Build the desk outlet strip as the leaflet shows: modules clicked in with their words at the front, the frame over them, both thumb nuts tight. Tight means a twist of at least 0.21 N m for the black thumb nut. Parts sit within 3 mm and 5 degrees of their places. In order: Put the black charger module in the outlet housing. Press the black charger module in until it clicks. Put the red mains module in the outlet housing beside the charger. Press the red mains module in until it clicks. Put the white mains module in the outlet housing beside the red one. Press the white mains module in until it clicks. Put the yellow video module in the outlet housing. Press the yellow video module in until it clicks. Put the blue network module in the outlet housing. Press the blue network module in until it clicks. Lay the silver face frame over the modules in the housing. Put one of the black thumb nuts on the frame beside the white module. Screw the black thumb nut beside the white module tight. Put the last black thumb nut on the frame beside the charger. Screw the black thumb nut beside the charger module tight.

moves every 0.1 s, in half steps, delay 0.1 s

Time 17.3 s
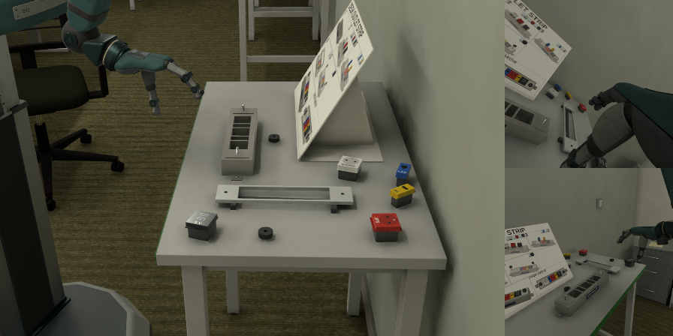C529 R454634554546588486581452467096t515488623i521606624m504606625e434518557

hold
Rm500498500
Ri498500500m500481499
Ri496500500m500456485
Ri495500500m501445462
Rm502458456
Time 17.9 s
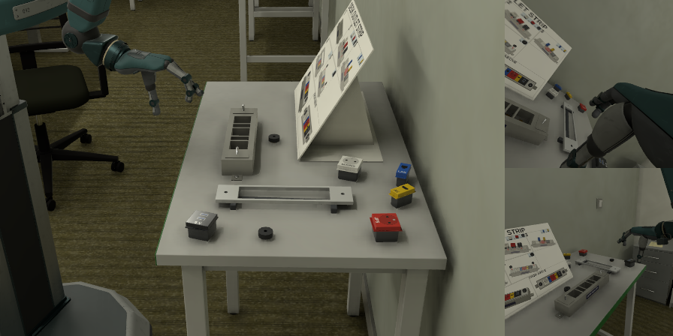C529 R454634554546588486581452467081t515488623i518606624m504562610e434518557

Ri498500500m502482468
hold
Rm500499494
Rt500501500i499499500m500500496
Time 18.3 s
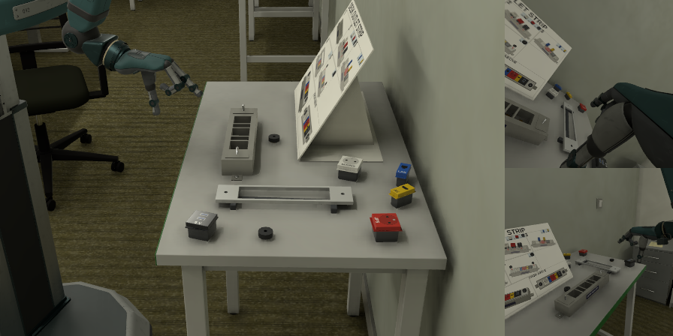C529 R454634554546588486581452467072t515488623i516605624m506544578e434518557

R508508519498494496500t500511501i499489501
R522522549496484489500t500514501m500500498
R537536574495476483500t500515501i500486501
R545542591495472478500t500506501i501494501
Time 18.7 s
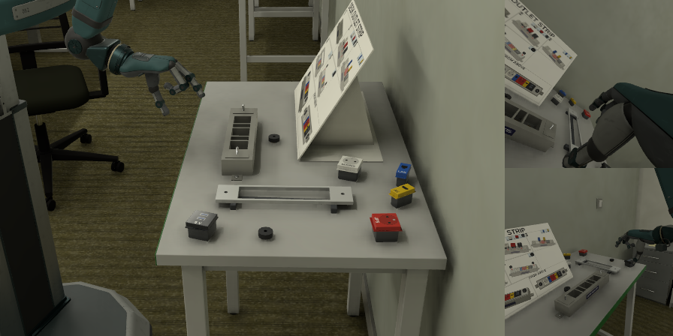C529 R459638563553584489581446476052t515501624i515593625m506544574e440527563

R547544598496470476500t500519500i501479500m500500497
R546546599497470475500t500506500i500495500m500500499
R542542591499474479500t501518498i501485499m500500498
R533532576500480484500t500494500i500508500m500500502
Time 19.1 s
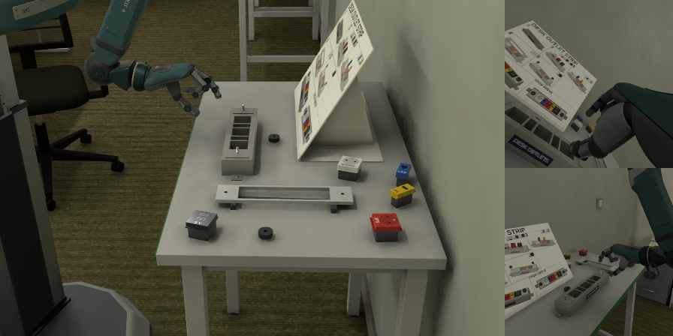C529 R470647583568573499573432494033t516514625i516580626m506544573e446545580

R522520549502486491500
R509508523501494496500t499489500
hold
hold
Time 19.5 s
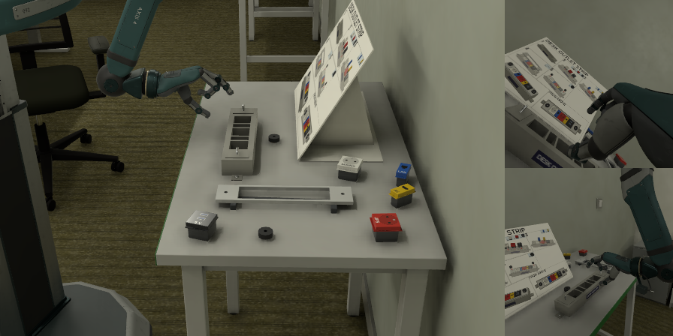C529 R473650589571570504571429498044t515507624i515587626m506544574e446550585

hold
B500500498
B500500493
B500500485
B500500476
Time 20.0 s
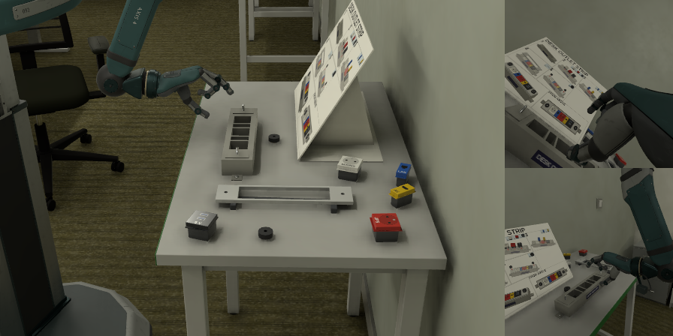C529 R473650588571570503571429497044t515506624i515587626m506544574e446549583

R500500497 B500500469
B500500462
B500500456
B500500449
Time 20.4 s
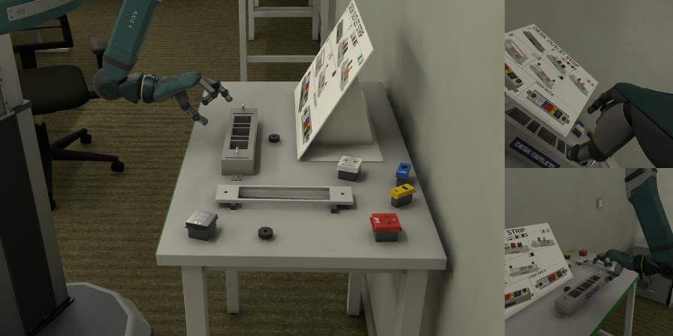C529 R472650575571570496570429490044t515506624i515587626m506544574e445550572

B500500443
B500500438
B500500433
B500500428
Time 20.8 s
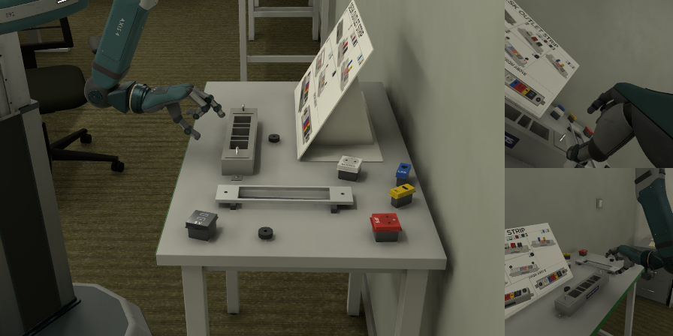C529 R468650554569571483567429478044t515506624i515587626m506544574e440550554

R500500497 B500500424
B500500421
B500500419
R498500499500500500500 B500500417
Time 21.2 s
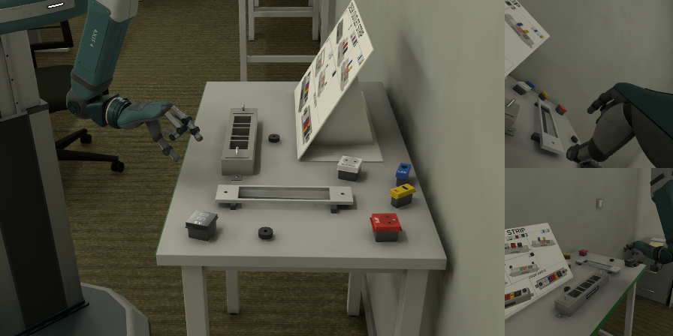C529 R456650527563571468560429463044t515506624i515587626m506544574e429550533

B500500416
B500500416
B500500416
B500500417
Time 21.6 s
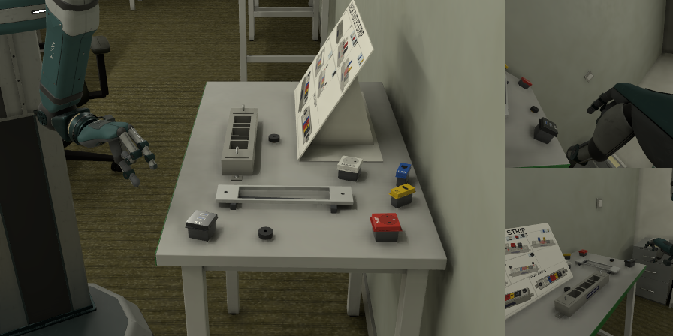C529 R437650501553571453549429449044t515506624i515587626m506544574e412550514

B500500418
B500500420
B500500424
B500500428
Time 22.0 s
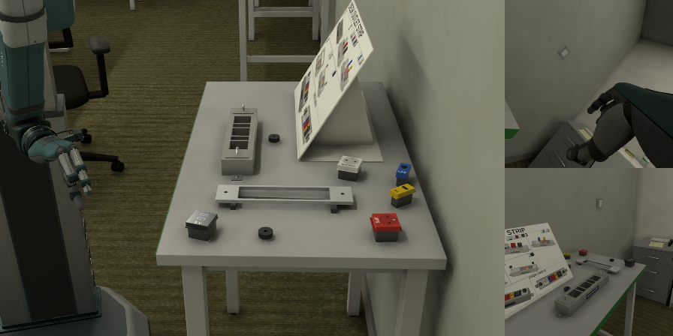C529 R413650482540571442535429439044t515506624i515587626m506544574e393550501

B500500432
R502498501 B500500437
B500500443
B500500449
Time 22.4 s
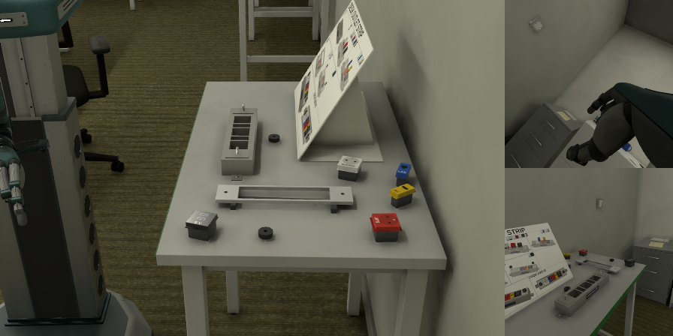C529 R391650471528571435522429433044t515506624i515587626m506544574e375549494

B500500455
B500500461
B500500468
B500500476
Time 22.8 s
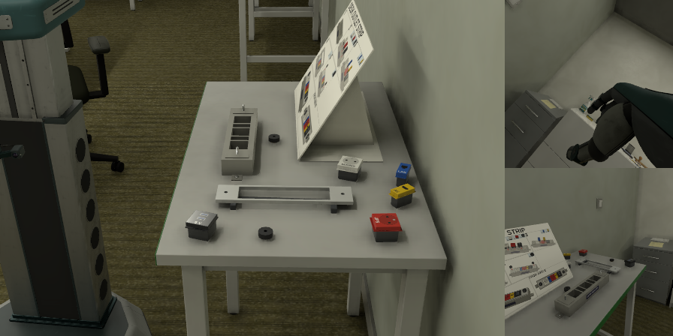C529 R375650466519571432514429431044t515506624i515587626m506544574e364549491

R502500501 B500500484
B500500492
R502500501500500500500 B502500500
B507500510
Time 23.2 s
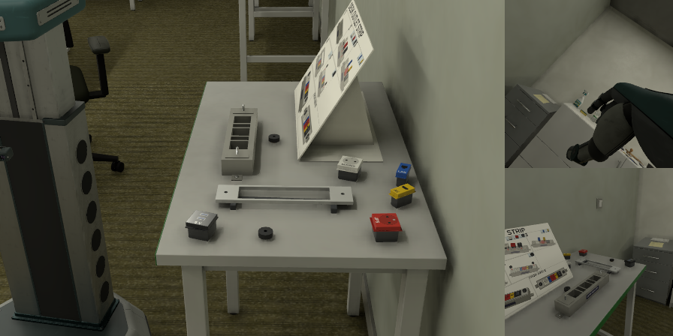C529 R370650465517571431511429430044t515506624i515587626m506544574e361549490

B514500522
B522501533
B529501543
R501502498 B535502551
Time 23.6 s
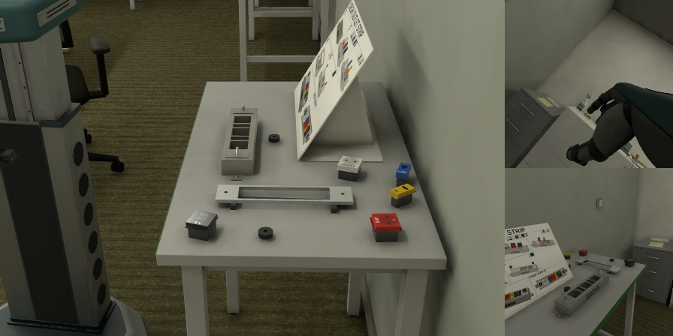C529 R378650461522570432516429431044t515506624i515587626m506544574e368549484

B541502560
R503500500 B545503566
B549503572
R503500500500500500500 B552504575
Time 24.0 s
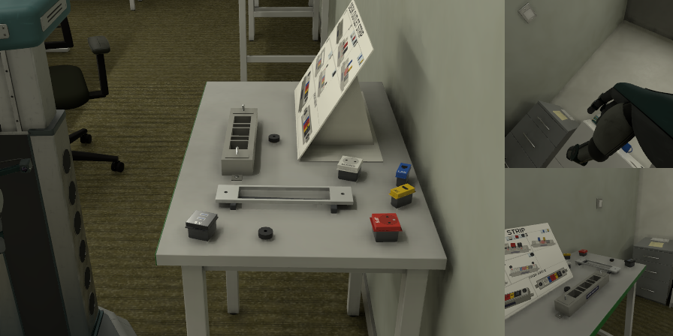C529 R400650451534571438529429435044t515506624i515587626m506544574e387549471

B554504578
B554504579
B554504578
B553504576
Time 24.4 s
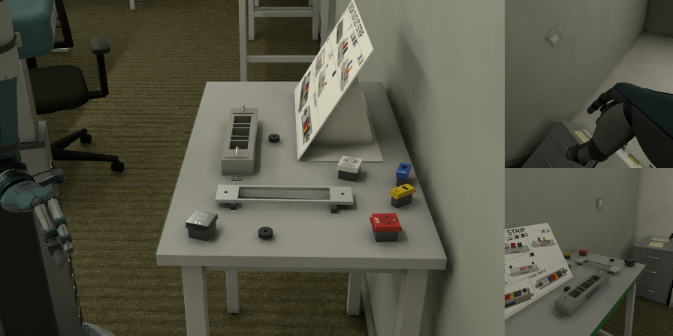C529 R429650444548571448543429444044t515506624i515587626m506544574e412549461

B550504572
B546503566
B541503558
B535502551
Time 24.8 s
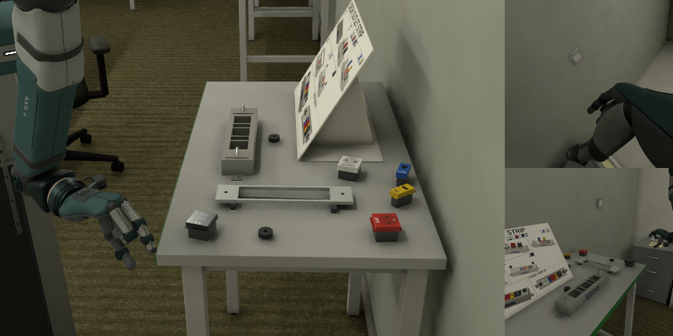C529 R456650443558571459554429454044t515506624i515587626m506544574e435549457

B529502542
R497498500 B523501533
B516501522
B508501511
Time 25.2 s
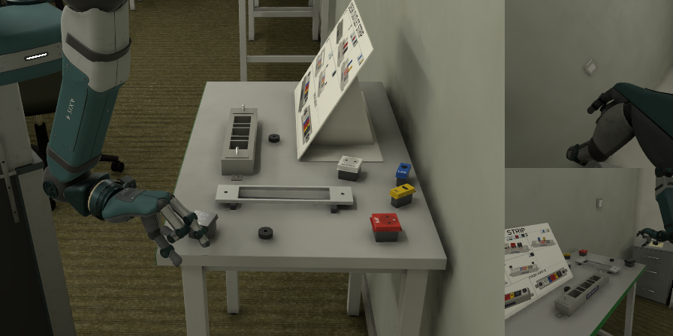C529 R471650446562571466559429461044t515506624i516587626m506544574e447549456

R497500500
hold
hold
hold
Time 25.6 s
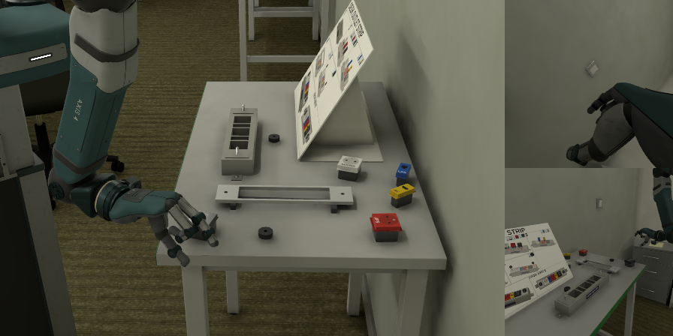C529 R472650446563570466559429461044t515506624i516587626m506544574e447550456

hold
hold
hold
hold
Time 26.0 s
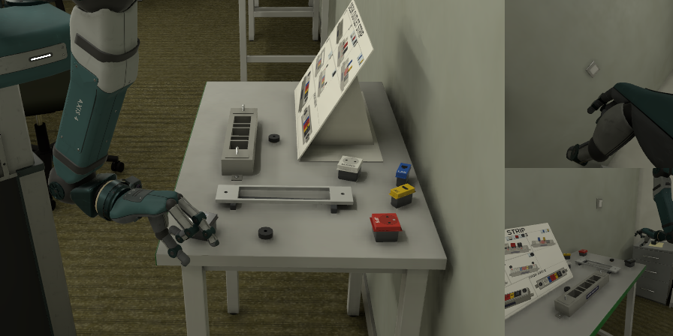C529 R472650446563570467559429462044t515506624i516587626m506544574e447550456

R501500506502498501500t500502500
R498502534509492508500t501504500i500499500
R497502567517486517500t501513500i500489500m500500498
R497504593525482523500t500504500i500498500m500500499
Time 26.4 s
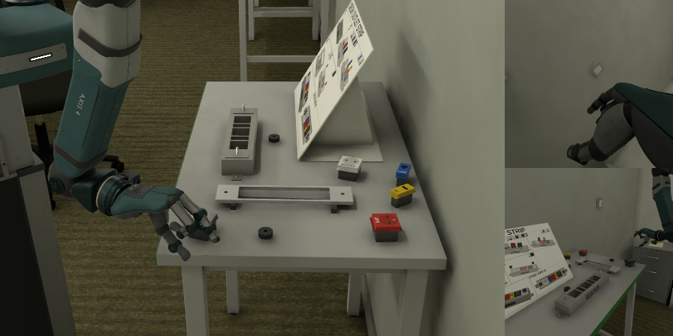C529 R472650454560576475565436460038t516511624i515584626m506544574e449546460

R498506607530480527500t500513499i500488499m500500498
R500506611533480532500t500494500i500504499m500500501
R500506611534480541500t500494500
R502506605529480550500
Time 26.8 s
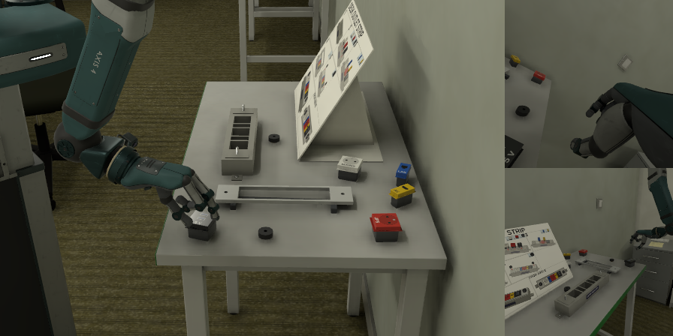C529 R471653477541591502583463459035t516513624i515582625m506544574e453533477

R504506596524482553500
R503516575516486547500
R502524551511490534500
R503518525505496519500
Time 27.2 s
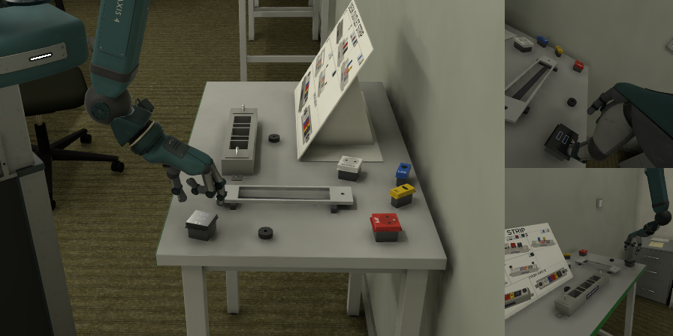C529 R470656494509598516594497466039t515510624i515584625m506544574e451519490

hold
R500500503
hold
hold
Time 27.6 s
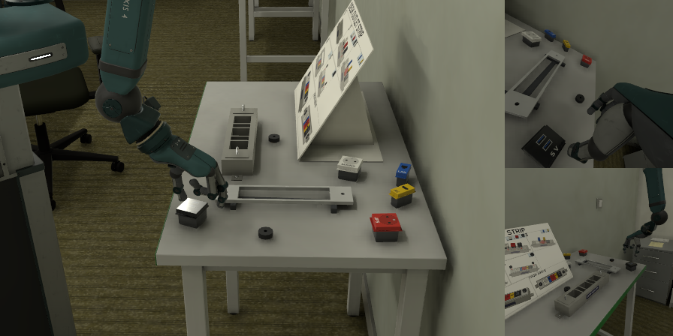C529 R470657495506598517594500466039t515510624i515584625m506544574e451519491

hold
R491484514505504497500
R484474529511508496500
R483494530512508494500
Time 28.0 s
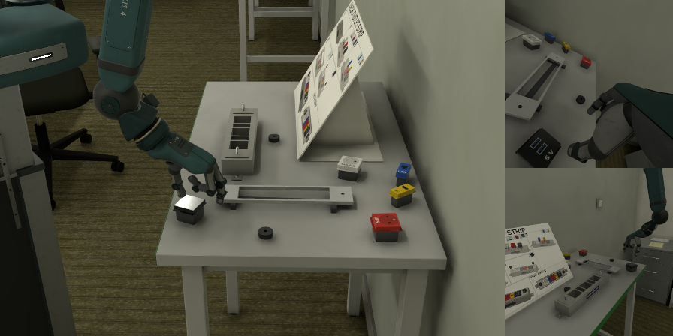C529 R469654498508597521593500463039t515510624i515584625m506544574e450517493

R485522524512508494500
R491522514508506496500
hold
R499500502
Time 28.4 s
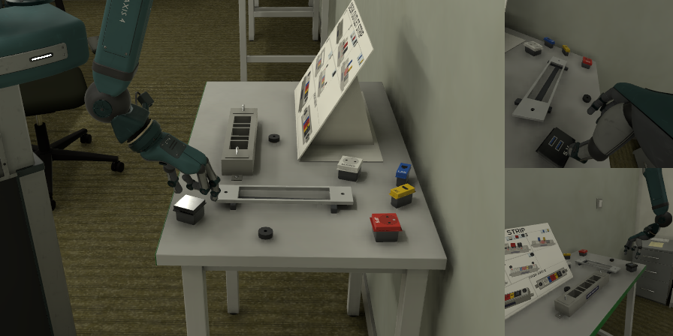C529 R467657501512596526592500460039t515510624i515584625m506544574e453522495

R500500500
R498500499t500498500i500501500
R484494495496496502500
R469490490490492502500
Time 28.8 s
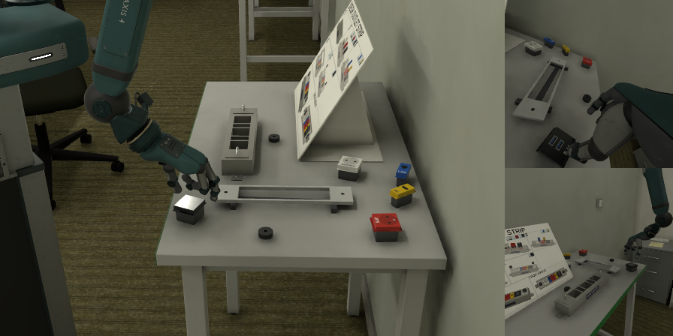C529 R466657501511596525592500461041t515509624i515585625m506544574e453522494

R468506498490488502500
R480526509490486502500
R491524511494490501500
R496510505497496500500
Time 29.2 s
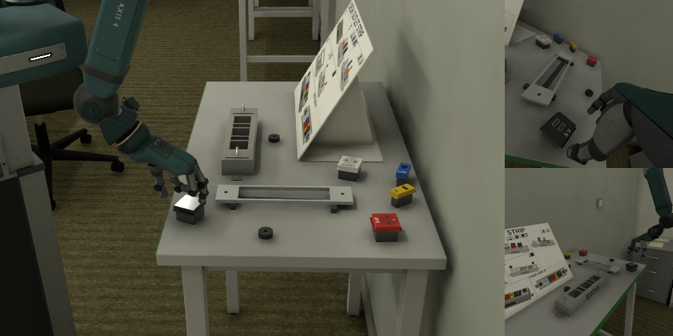C529 R461660501508598520595499469041t515508624i515585625m506544574e454525495

hold
hold
R505508509503500500500
R510518519506500499500
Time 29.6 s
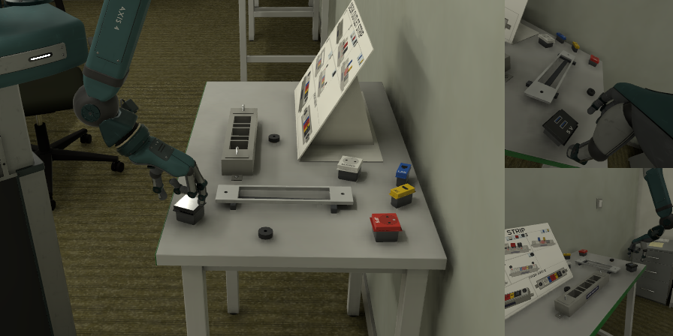C529 R461661502508598520595499469041t515508624i515585625m506544574e454526496

R509526523506500499500
R508528525506500499500
R507524523506500499500
R506518518506502499500
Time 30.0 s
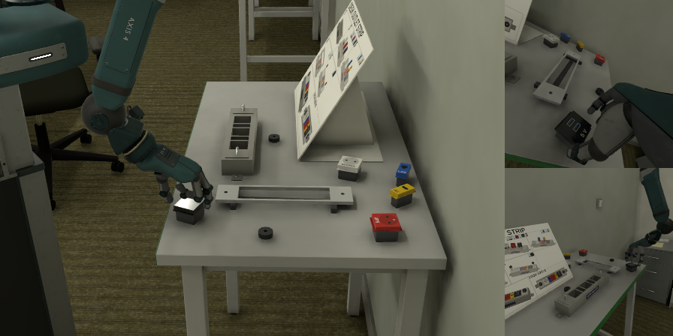C529 R463667507508597525595500469041t515508624i515585625m506544574e456532500

R501510511
hold
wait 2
Rt500505500i500494500
hold
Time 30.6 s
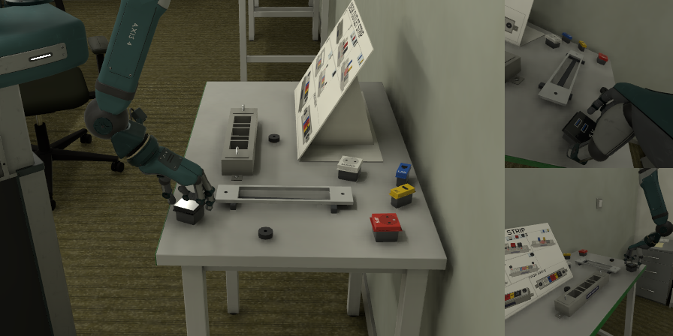C529 R463668509508596526595500469041t515508624i515585625m506544574e456534501

Ri500494500
Rt500504500i500495500
Ri500496500
Rt500503500i500496500
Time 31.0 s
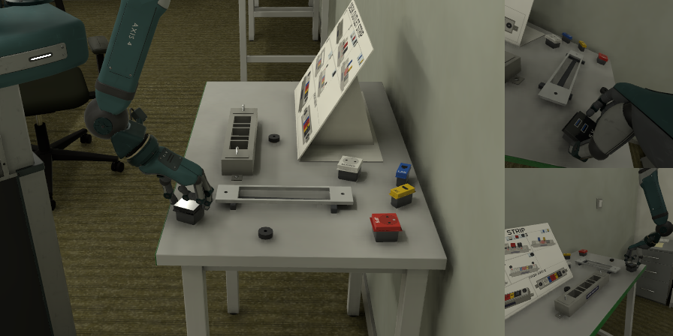C529 R463668509509596526595500469032t515514624i515577625m506544574e456534501

Rt500504500i500496500
Rt500504500i500496500
Rt500499500i499500500
Rt500504500i500497500
Rt500508499i500493499m500500497
Rt500512498i501489498
R508484494500502497500m500500497
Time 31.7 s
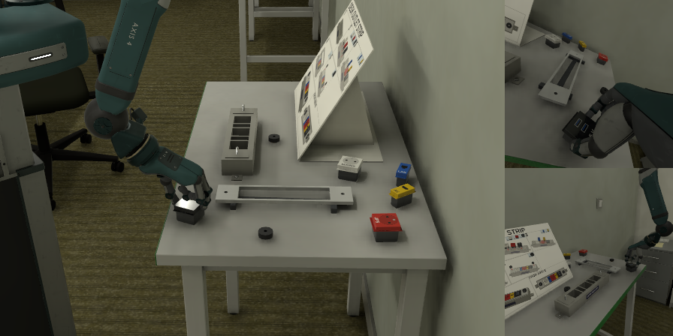C529 R463668509509596526595500469027t515517624i515574625m506544573e456534501

R518454484500504490500t501512498i502488498m500500497
R536444493500502474500m500500497
R558456521501494457500m500500497
R577470548503488446500i501488498m500500497
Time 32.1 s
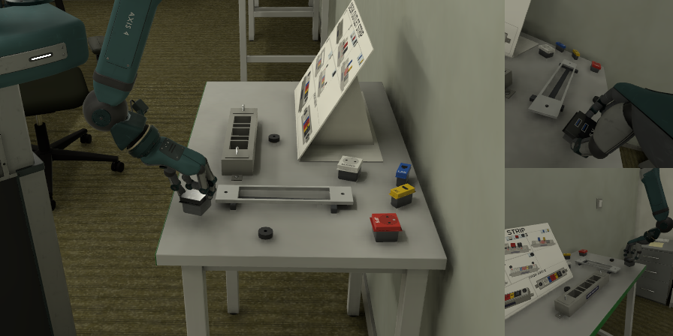C529 R470659507521594526594488468026t515518624i516573625m506544569e456530501

R589478562504486441500
R594484569505484453500m500500497
R596488575504484473500
R595496583500484500500m500500497
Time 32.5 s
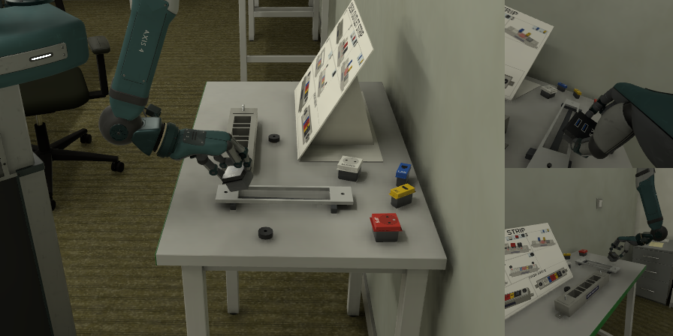C529 R490654521550581532587456477026t515518624i516573625m506544565e457539511

R592506590494484529500
R583518588489484548500
R570526582487486557500
R549536563487490551500
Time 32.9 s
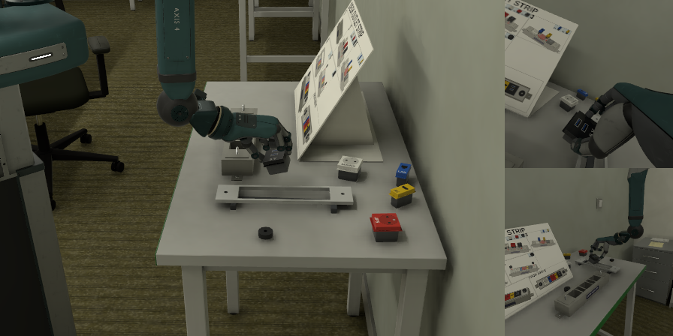C529 R508657539526591532597476489026t515518624i516573625m506544563e453530519

R530546540490494538500
R513546519494498523500
R503530505
R500512500
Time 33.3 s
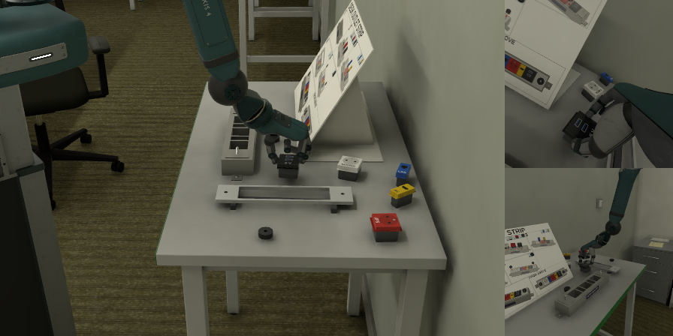C529 R513667547502596527600500493026t515518624i516573625m506544563e453535522

hold
hold
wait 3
R500500497
hold
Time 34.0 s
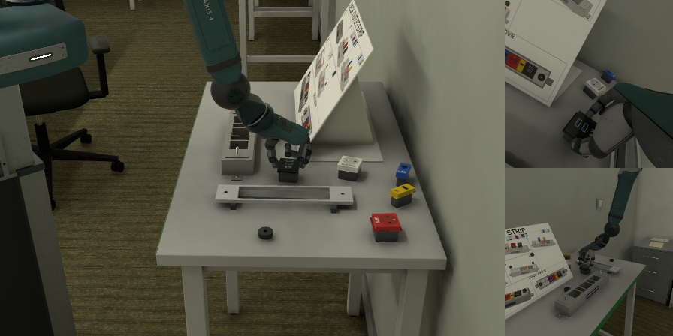C529 R513668546502596527600500493026t515518624i516573625m506544563e454535522

hold
hold
Rt502510499i500490498m500501499
R498500499503502500500t502509499i500492499
R498502496515518497500t502508499
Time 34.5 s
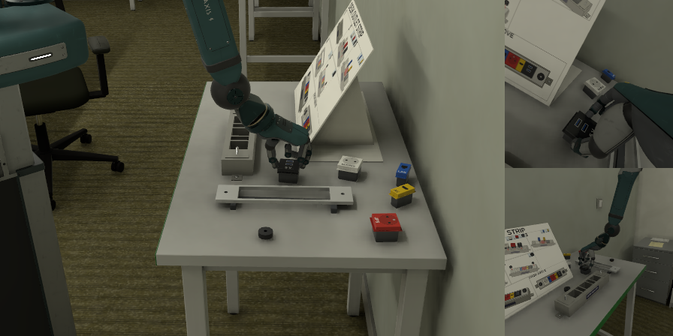C529 R513668546502596528600500493026t515518624i515573625m506545563e454535522

R498504493531534494500t501507499i501493499m500500501
R496506492544544490500i501493499
R493508489552546483500t500506499i501494499
R492508491548538482500m500500501
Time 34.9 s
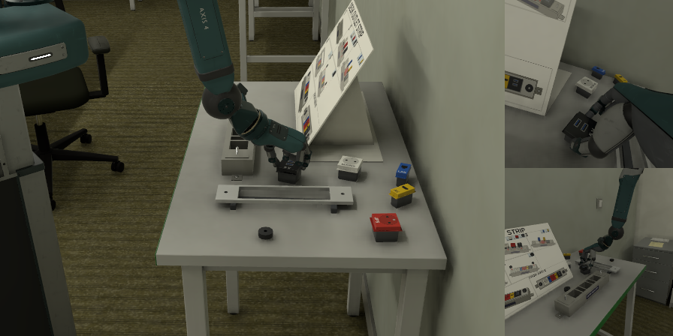C529 R513668546517586548595499468027t516517624i515573625m506545563e455541521

R492508494539526483500m500500502
R495504496522514489500
R497502497508506496500
Rt500505500
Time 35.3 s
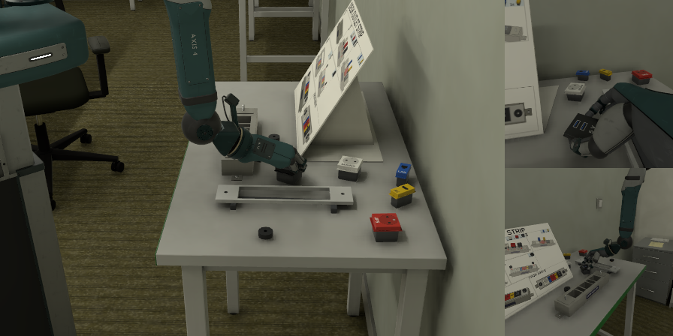C529 R513668545534571562588500452027t516517624i515574625m506545565e456547520

hold
Rt499504500i500496500
Rt500502500i500499500
Rt500499500i500501500
Rt500497500i500503500
Rt500495500i500505500
Rt500489500i500513500m500499504
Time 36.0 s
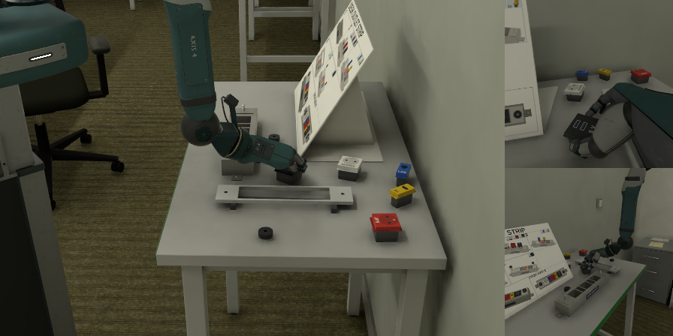C529 R513669545534570562588500452031t516514625i515577626m506545565e456547520

Rt500492500i500511500m500500506
Ri500507500m500500506
Rt499499500m500500505
hold
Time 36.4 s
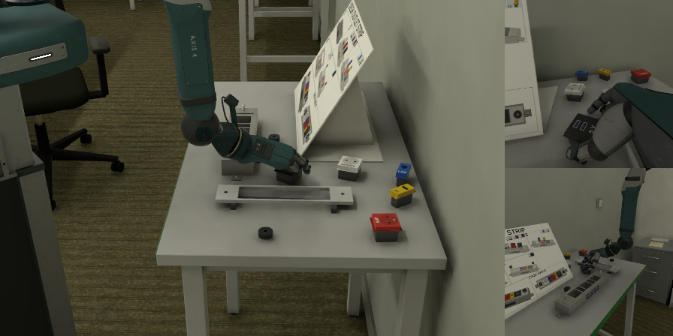C529 R513669545534570562588500452044t516507625i515587626m506544572e456547520

Rm500499502
hold
R502496501498498499500
R502482501490494502500
R503470503478486508500
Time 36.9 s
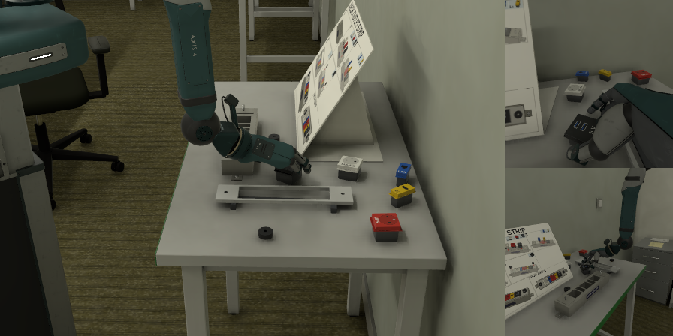C529 R513667545533572561589499454044t515507625i515587626m506543574e455545520

R505472504459472516500
R506482508445456520500
R507488511439446518500
R505492509440438510500
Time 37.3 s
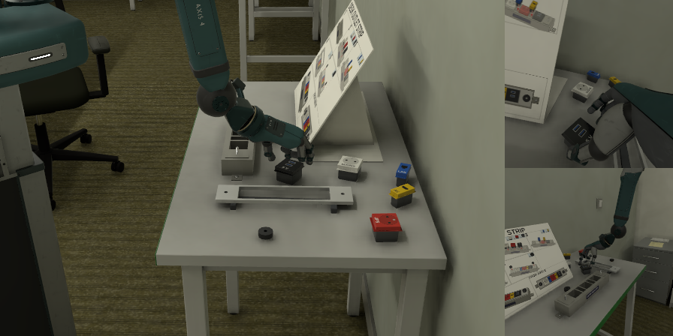C529 R513664545508593536598498482044t515507625i515587626m506543574e453533521

R502494510443434503500
R501496511447432495500
R498498512450430488500
R496500512453430482500
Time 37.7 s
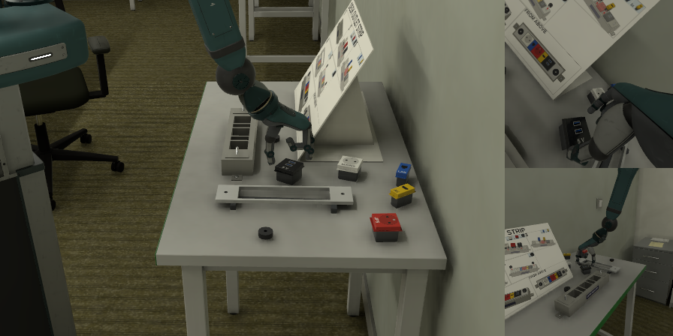C529 R513663546503600498594498533044t515507625i515587626m506543574e452530523

R492504509455432476500
R488506508457434470500
R485510509459438464500
R484516507463446463500
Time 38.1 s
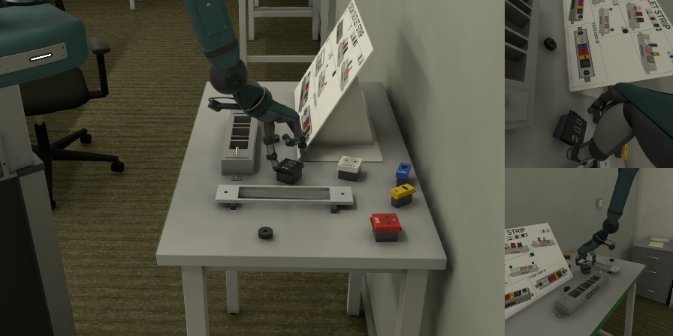C529 R512664547531591474567499574044t515507625i515587626m506543574e451532527

R489522504477466474500
R496524502490486490500
R498516499
hold
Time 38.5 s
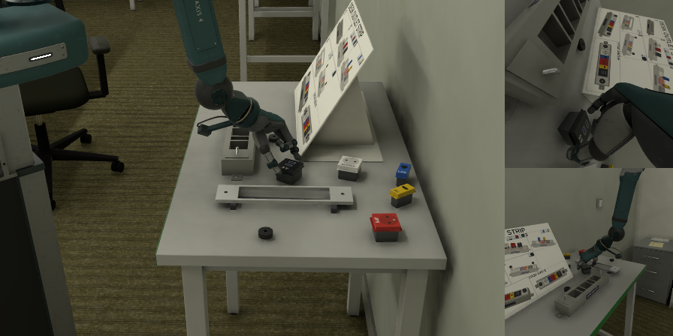C529 R512668547546584470555500584044t515507625i515587626m506543574e452537529

hold
hold
Rt500503500i500496500
hold
Rt500503500i500496500
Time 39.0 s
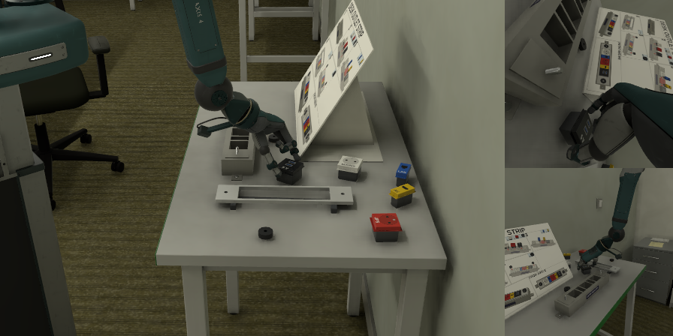C529 R512668547545584470555500584041t515508625i515585626m506543574e452537529

Rt500503500i500496500
R500500500t500503500i500496500
Rt500503500i500496500
Rt500503500i500495500
Rt500503500i500495500
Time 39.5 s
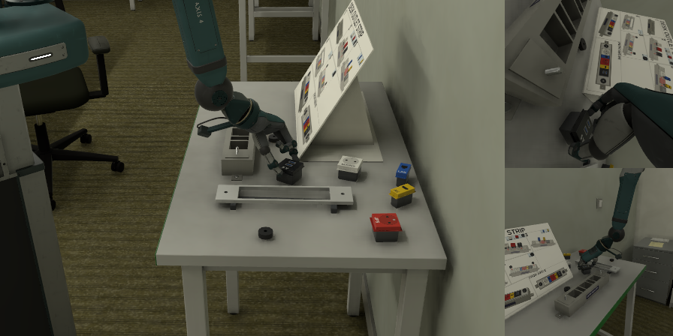C529 R512668547545584470555500584034t515512625i515579626m506543574e452537529

Rt500504500i500494500
Rt500504500i500494500
Rt501500500i500498500
Rt501504499i501495499m500500499
R500500500502502501500i501495499m500500497
